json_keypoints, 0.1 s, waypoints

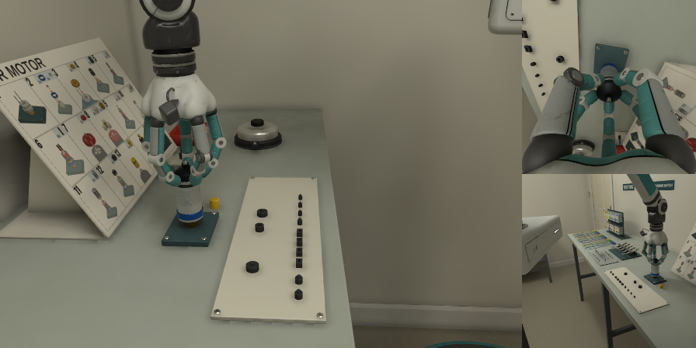R 548 379 954, 0 0 -100, 91 -41 0, 32, tips 0 -24 146, 23 -8 146, 14 20 146, -14 19 146, -23 -8 146. Camera 161 889 1212, 42 -82 -39, -90 -44 -3
{"arm": {"points": [547.7, 379.4, 1073.6, 523.7, 390.0, 953.6, 571.4, 368.7, 953.6], "thumb": [0.0, -24.4, 146.4], "index": [23.5, -7.8, 145.8], "middle": [14.2, 19.6, 145.9], "ring": [-13.9, 19.1, 146.5], "little": [-22.9, -7.8, 145.5]}}

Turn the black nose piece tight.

{"arm": {"points": [547.9, 379.1, 1074.7, 538.5, 395.9, 954.7, 556.5, 362.1, 954.7], "thumb": [0.0, -11.9, 140.4], "index": [7.5, -2.9, 137.9], "middle": [5.2, 6.7, 138.7], "ring": [-3.2, 4.5, 137.5], "little": [-9.0, -5.1, 138.5]}}
